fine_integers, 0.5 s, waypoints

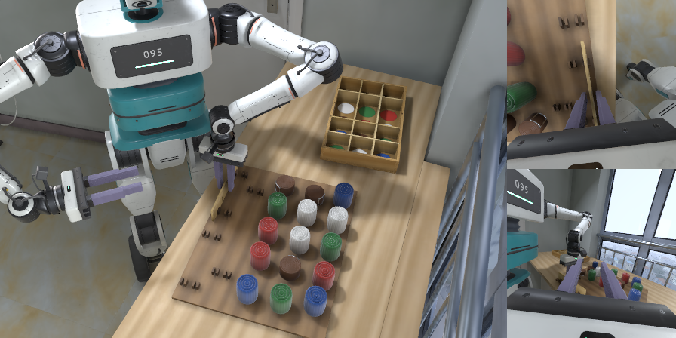R 398 -114 1040, -3 100 0, 100 3 0, 44. L 299 134 824, 0 0 -100, -58 -81 0, 22. Base. Camera 1249 -84 1935, -65 21 -73, 31 95 0
39786,-11448,103998,-11850,-12263,-11831,4440,29863,13420,82421,-29898,9600,37,2208,0,0,0

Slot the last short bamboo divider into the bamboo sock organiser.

39811,-11449,104004,-11847,-12265,-11835,4440,29860,13423,82121,-29909,9606,-14,8,0,-2,5
